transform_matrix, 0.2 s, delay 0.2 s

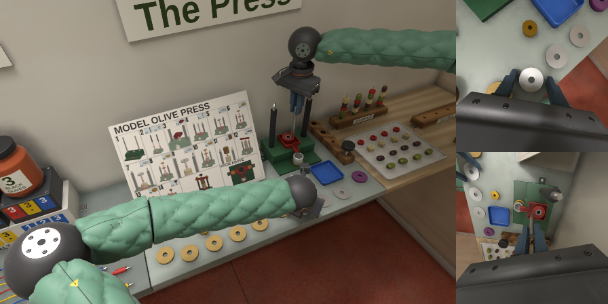R 851 -152 202, -1 0 -100, 93 36 0, 11. L 628 -62 15, 30 -40 -86, -80 -60 0, 58. Base. Camera 238 300 725, 69 -24 -69, -38 -92 -6
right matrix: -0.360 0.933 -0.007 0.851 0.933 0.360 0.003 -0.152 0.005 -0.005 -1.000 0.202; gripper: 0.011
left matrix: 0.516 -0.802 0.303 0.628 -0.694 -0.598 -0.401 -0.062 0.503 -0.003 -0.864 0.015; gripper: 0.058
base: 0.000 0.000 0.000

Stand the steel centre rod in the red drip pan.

right matrix: -0.361 0.933 0.001 0.873 0.933 0.361 0.004 -0.152 0.004 0.002 -1.000 0.193; gripper: 0.000
left matrix: 0.515 -0.802 0.303 0.628 -0.694 -0.598 -0.401 -0.062 0.503 -0.004 -0.864 0.016
